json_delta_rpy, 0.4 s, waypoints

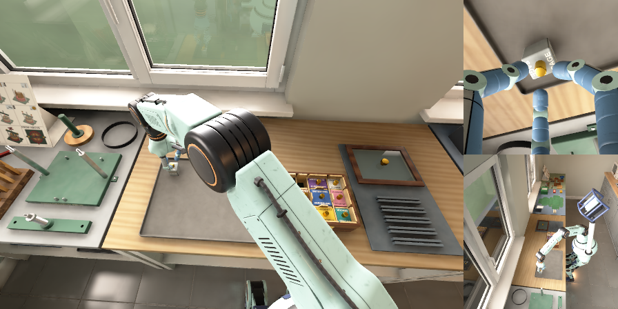R 451 464 85, 0 0 -100, -62 79 0, 30, tips 0 -23 147, 20 12 147, -20 11 147. Base. Head 3 54. Camera 46 214 709, 58 3 -81, 5 -100 0

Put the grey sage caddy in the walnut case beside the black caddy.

{"arm": {"position": {"x": 0.1, "y": 0.2, "z": -19.6}, "grip": 0.10, "thumb": {"thumb_x": 0.0, "thumb_y": 8.6, "thumb_z": 0.0}, "index": {"index_x": -7.4, "index_y": -3.8, "index_z": 0.1}, "middle": {"middle_x": 8.0, "middle_y": -4.2, "middle_z": 0.1}}}
